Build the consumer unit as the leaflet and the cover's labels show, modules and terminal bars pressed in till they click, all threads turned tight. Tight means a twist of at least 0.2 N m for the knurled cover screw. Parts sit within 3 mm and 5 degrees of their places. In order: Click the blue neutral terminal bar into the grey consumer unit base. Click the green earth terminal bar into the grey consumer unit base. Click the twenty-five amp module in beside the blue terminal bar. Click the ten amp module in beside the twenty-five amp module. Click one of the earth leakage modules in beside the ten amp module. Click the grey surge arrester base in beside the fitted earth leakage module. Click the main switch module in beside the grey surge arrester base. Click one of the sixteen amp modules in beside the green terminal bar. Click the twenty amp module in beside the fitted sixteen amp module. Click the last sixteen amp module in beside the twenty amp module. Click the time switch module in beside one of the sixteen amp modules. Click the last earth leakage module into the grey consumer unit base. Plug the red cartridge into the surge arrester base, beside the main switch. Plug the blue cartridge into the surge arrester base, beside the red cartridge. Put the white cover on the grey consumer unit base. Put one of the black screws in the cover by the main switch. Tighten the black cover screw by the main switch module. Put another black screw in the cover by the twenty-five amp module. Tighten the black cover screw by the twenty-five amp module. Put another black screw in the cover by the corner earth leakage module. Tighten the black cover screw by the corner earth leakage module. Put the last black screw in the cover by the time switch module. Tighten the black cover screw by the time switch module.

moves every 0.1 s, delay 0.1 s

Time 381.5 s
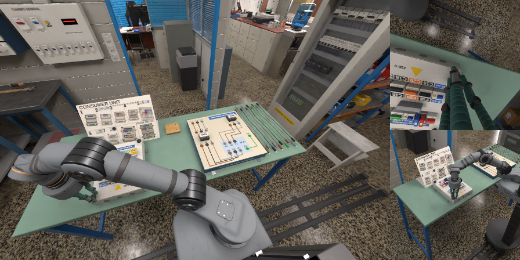C547 R382662300500600502472502404032e437569293

R500500499500496500500
R500500499500478500500
R500500500500459499500
R500500500500450499500
R500500500500449499500
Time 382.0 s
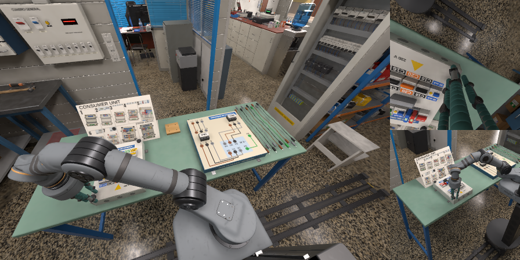C547 R382662299500600502511502401035e437569294

R500500500500448499500
R500500500500448499500
R500500500500449500500
R500500501500448500500
R500500500500448499500
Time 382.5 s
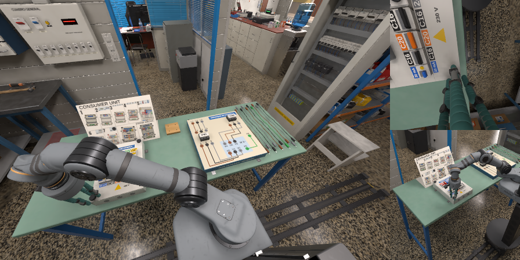C547 R382662299500600502588501452035e438570294

R499500500500448499500
R500500500500448499500
R500500500500448499500
R500500500500448499500
R500500500500448500500
